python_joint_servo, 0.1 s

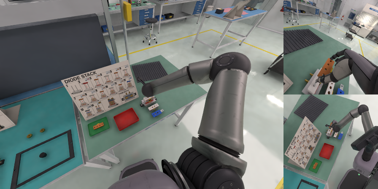R joints 126 39 30 116 57 70 -10, 523 -229 151, 45 10 -89, 21 -98 0, 42, tips 13 1 105, 12 74 105, 6 38 53, -9 36 47. Torso joints 806. Base. Head -18 52. Camera 123 -24 672, 58 -19 -79, -31 -95 0
arm.servo_j([2.198, 0.688, 0.523, 2.031, 0.990, 1.216, -0.174])
arm.gripper.move(0.042)
arm.move_thumb(0.013, 0.001, 0.105)
arm.move_index(0.012, 0.074, 0.105)
arm.move_middle(0.006, 0.038, 0.053)
arm.move_ring(-0.009, 0.036, 0.047)
torso.move(0.806)
base.move(0.000, 0.000, 0.000)
head.move(-0.315, 0.908)

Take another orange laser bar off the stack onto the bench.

arm.servo_j([2.309, 0.848, 0.398, 2.088, 0.902, 1.173, -0.253])
arm.gripper.move(0.027)
arm.move_thumb(0.013, 0.019, 0.105)
arm.move_index(0.014, 0.055, 0.104)
head.move(-0.314, 0.905)
